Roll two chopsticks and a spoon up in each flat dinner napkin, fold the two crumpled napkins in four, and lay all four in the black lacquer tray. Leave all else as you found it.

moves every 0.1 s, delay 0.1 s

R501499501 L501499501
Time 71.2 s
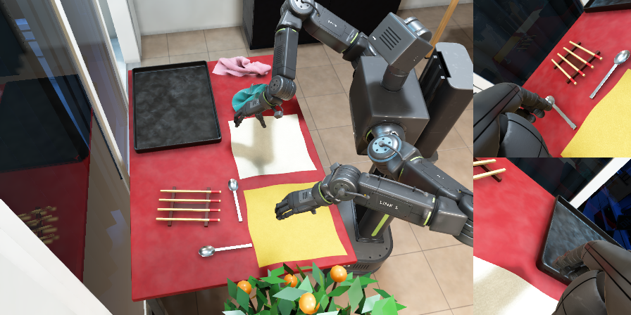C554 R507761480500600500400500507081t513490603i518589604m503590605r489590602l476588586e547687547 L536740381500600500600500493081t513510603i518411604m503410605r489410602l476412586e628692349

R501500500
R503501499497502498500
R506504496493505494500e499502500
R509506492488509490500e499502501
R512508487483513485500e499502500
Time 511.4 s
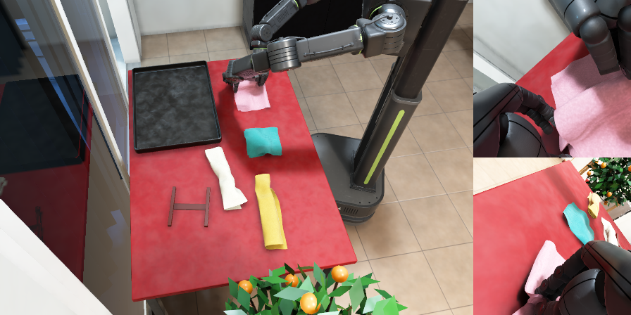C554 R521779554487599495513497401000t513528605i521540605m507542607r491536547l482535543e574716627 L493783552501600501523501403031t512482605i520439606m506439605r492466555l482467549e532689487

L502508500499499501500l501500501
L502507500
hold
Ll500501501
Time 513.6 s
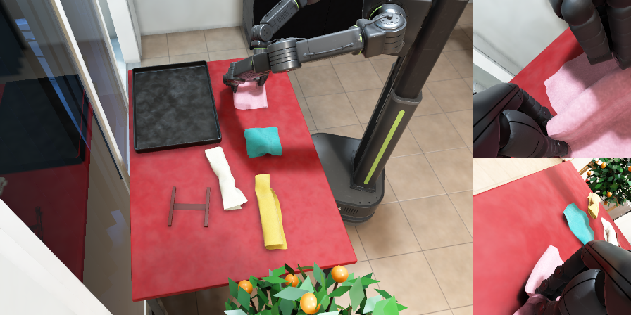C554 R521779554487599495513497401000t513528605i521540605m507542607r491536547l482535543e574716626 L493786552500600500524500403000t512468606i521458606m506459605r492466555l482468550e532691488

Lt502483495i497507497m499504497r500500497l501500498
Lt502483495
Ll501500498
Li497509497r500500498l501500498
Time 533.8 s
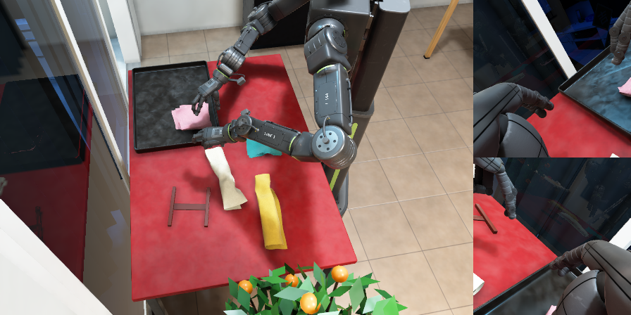C554 R468757494489595470415476453080t512493604i520585606m505586605r492534555l482533550e522726589 L471757456477595522597524495081t512508604i520412605m506413605r492466556l482467550e557692400

R496499514500502500500 L493499514500503500500 B497503509
R495499516500502500500 L491499516500503500500 B496504511
R495500518500503500500 L491499517500503500500 B495504513
R494500519500504500500e500497514 L490499518500503500500 B495505514
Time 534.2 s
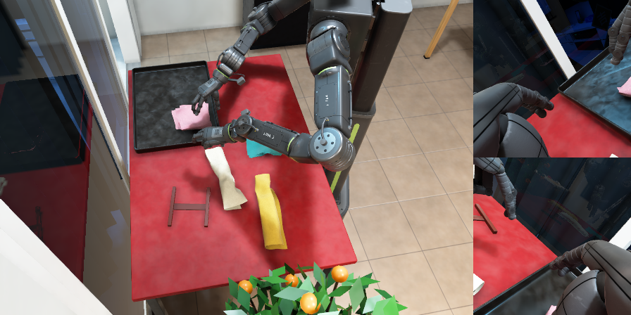C554 R468757494490595470415476453080t512493604i520585606m505586605r492534555l482533550e522726589 L471757457477595522597524495081t512508604i520412605m506413605r492466556l482467550e555692398

R493499522500504500500 L489498520500503500500e482512505 B495505515
R492499525500504500500 L487499523500504500500e484519507 B495506517
R491499526500504500500 L485499525500504500500 B494506518
R490499528500504500500 L484499528500505500500 B493507519
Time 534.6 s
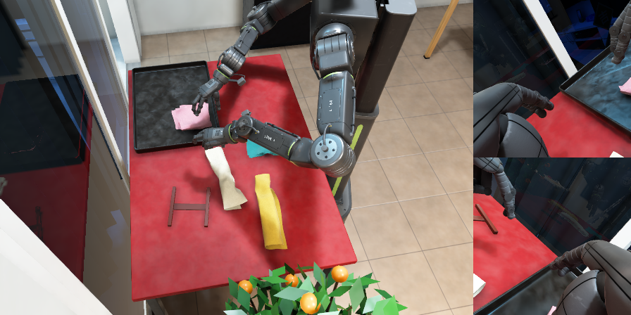C554 R468757494490595470415476453080t512493604i520585606m505586605r492534555l482533550e521725589 L472757456478595522597524495081t512508604i520412605m506413605r492466556l482467550e557698396

R490499529500505501500 L484498529500505501500 B493507520
R490499531500505501500 L483498531500506501500 B493507522
R489500533500505500500 L482498533501506500500 B493507523
R488500535500506500500 L480499534500505500500 B492507523
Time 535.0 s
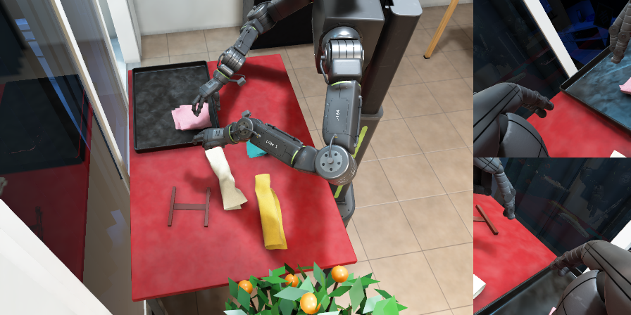C554 R468757494489595470415475453080t512493604i520585606m505586605r492534555l482533550e521725588 L472757455477595522597524495081t512508604i520412605m506413605r492466556l482467550e561708397

R488500536500506500500 L480499535500505500500 B492508524
R488500536500506500500 L480499535500506501500 B491508524
R488499536500506500500 L480498536500506501500 B491509525
R488499537500506500500e505492525 L479499536500506500500 B491509526
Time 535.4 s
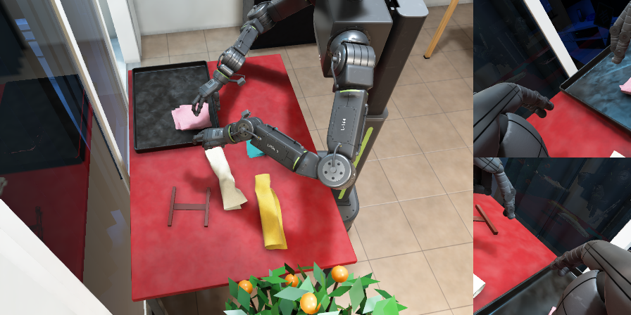C554 R468757494489595470415476453080t512493604i520585606m505586605r492534555l482533550e522724588 L472757456478595522597524495081t512508604i520412605m506413605r492466556l482467550e564718398

R488499538500506500500 L479498537500506500500 B491509526
R487499538500506500500 L478499538500506500500 B491508526
R487500539500506500500 L479499539500506501500 B491508526
R487500539500506500500 L479499538500506501500 B492508526
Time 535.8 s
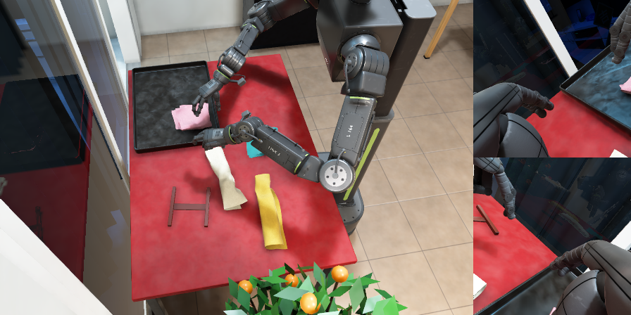C554 R469757493489595470415476453080t512493604i520585606m505586605r492534555l482533550e522721588 L472757455478595522597524495081t512508604i520412605m506413605r492466556l482467550e566724401

R487500539500506500500 L478498537500507501500 B491509526
R487499537500506500500 L478499537501507500500 B491509526
R487499537500506500500 L479499536500506500500e469505522 B491509526
R487499536500506500500 L480498535500506500500 B492508525
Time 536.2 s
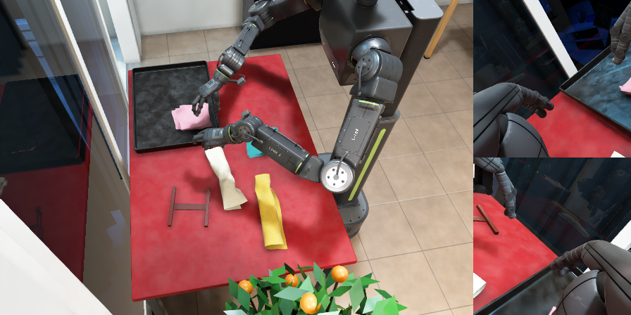C554 R469757494490595470415476453080t512493604i520585606m505586605r492534555l482533550e523719588 L472757456478595522597524495081t512508604i520412605m506413605r492466556l482467550e567727403

R487500536500506500500 L480498535500505500500 B492508524
R488500535500506500500e506490521 L480499535500506500500 B492508524
R489499534500506500500e505490520 L481499533500505501500 B492508523
R490499532500506500500e505490519 L482499531500505501500 B492507522
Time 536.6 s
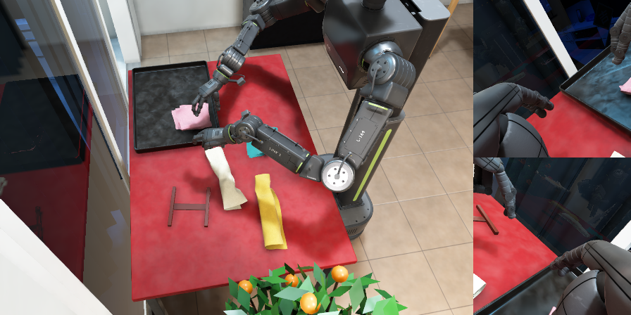C554 R468757494490595470415476453080t512493604i520585606m505586605r492534555l482533550e523716587 L472757456478595522597523495081t512508604i520412605m506413605r492466556l482467550e568728405

R490499530500505500500 L483499530500505501500 B493507521
R490499529500505501500 L484498529500505500500 B493507520
R490499527500504501500 L484499527500505500500 B494506519
R491500525501504500500 L485499525500504500500 B494506518
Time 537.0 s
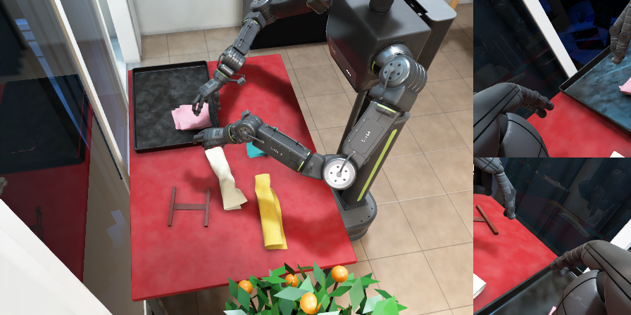C554 R468757494489595470415475453080t512493604i520585606m505586605r492534555l482533550e524713587 L472757456478595522597524495081t512508604i520412605m506413605r492466556l482467550e570728408

R492500524501504500500 L487499523500504501500 B495505516
R492500522500504500500 L488499521500503501500 B495505515
R494499520500504500500 L490499519500503500500 B495504513
R495499517500503500500 L491499518500503500500 B496504512
